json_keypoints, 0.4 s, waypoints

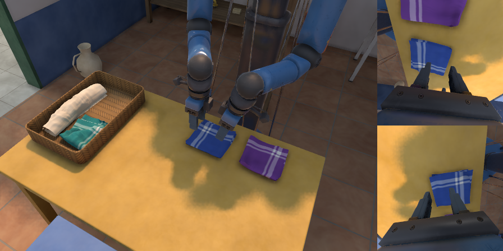R 409 -45 109, 0 1 -100, -100 0 0, 45. L 409 53 110, 0 -24 -97, 100 0 0, 45. Base. Camera 1035 247 810, -61 -32 -72, -48 88 2
{"right": {"points": [408.9, -45.5, 228.6, 441.5, -44.8, 108.7, 376.7, -45.0, 108.6]}, "left": {"points": [408.8, 82.8, 226.0, 441.1, 53.5, 109.6, 376.0, 53.4, 109.8]}, "base": [0.0, 0.0, 0.000]}

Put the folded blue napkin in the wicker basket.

{"right": {"points": [412.3, -50.5, 137.4, 445.0, -49.7, 17.5, 380.2, -49.9, 17.3]}, "left": {"points": [411.4, 78.8, 134.4, 443.7, 49.5, 17.9, 378.6, 49.4, 18.1]}, "base": [0.0, 0.2, 0.000]}
